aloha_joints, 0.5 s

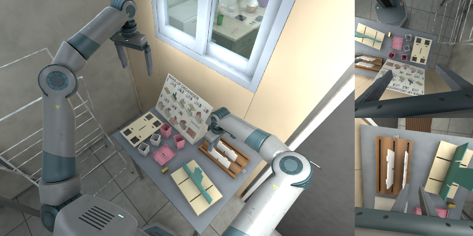R joints 112 24 -118 92 111 -73 -7, 642 -124 189, -1 0 -100, -92 40 1, 30. L joints 138 20 -134 47 137 -106 15, 677 302 550, 0 0 -100, 0 100 0, 128. Torso joints 736. Base. Camera 111 -179 1088, 55 27 -79, 43 -90 -2
[2.417, 0.350, -2.337, 0.813, 2.387, -1.856, 0.270, 1.00, 1.962, 0.424, -2.051, 1.602, 1.942, -1.269, -0.130, 0.23, 0.736, 0.000, 0.000, 0.000]

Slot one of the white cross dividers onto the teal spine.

[2.418, 0.351, -2.337, 0.815, 2.388, -1.857, 0.271, 1.00, 1.865, 0.381, -2.074, 1.458, 1.900, -1.226, -0.255, 0.23, 0.736, 0.000, 0.000, 0.000]
